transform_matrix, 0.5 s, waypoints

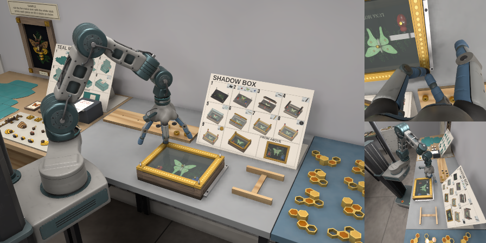R 496 0 77, 0 0 -100, 61 79 0, 3, tips 0 -10 156, 99 0 155, 0 11 156, -98 0 156. Base. Camera -345 -940 846, 62 62 -48, 69 -72 -4
matrix: -0.795 0.607 0.002 0.496 0.607 0.795 0.001 0.000 -0.001 0.002 -1.000 0.077; gripper: 0.003; thumb: 0.000 -0.010 0.156; index: 0.099 0.000 0.155; middle: 0.000 0.011 0.156; ring: -0.098 0.000 0.156
base: 0.000 0.000 0.000

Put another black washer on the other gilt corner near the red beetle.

matrix: -0.805 0.593 0.001 0.503 0.593 0.805 0.001 0.010 0.000 0.002 -1.000 0.104; gripper: 0.030; thumb: 0.000 -0.025 0.157; index: 0.124 0.000 0.139; middle: 0.000 0.025 0.158; ring: -0.123 0.000 0.139
